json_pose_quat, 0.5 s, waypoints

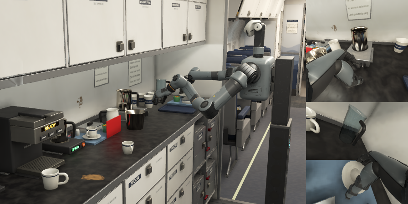R 711 -566 41, 1 8 -100, 78 -62 -4, 92, tips 17 -9 123, 29 101 125, 6 99 124, -14 43 56. L 660 107 114, 29 -41 -87, -82 -57 0, 27, tips 17 -25 123, 25 -68 125, 6 -69 125, -13 -40 67. Base. Camera -311 2427 664, 39 -89 -21, -92 -40 0
{"right": {"position": [0.711, -0.566, 0.041], "rotation": [0.034, -0.901, -0.432, -0.022], "gripper": 0.092, "thumb": [0.017, -0.009, 0.123], "index": [0.029, 0.101, 0.125], "middle": [0.006, 0.099, 0.124], "ring": [-0.014, 0.043, 0.056]}, "left": {"position": [0.660, 0.107, 0.114], "rotation": [0.119, 0.855, -0.449, 0.231], "gripper": 0.027, "thumb": [0.017, -0.025, 0.123], "index": [0.025, -0.068, 0.125], "middle": [0.006, -0.069, 0.125], "ring": [-0.013, -0.040, 0.067]}, "base": [0.000, 0.000, 0.000]}

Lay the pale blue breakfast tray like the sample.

{"right": {"position": [0.718, -0.557, 0.037], "rotation": [0.052, -0.900, -0.432, -0.036], "gripper": 0.077, "thumb": [0.017, 0.006, 0.126], "index": [0.028, 0.093, 0.126], "middle": [0.006, 0.093, 0.125], "ring": [-0.013, 0.043, 0.056]}}
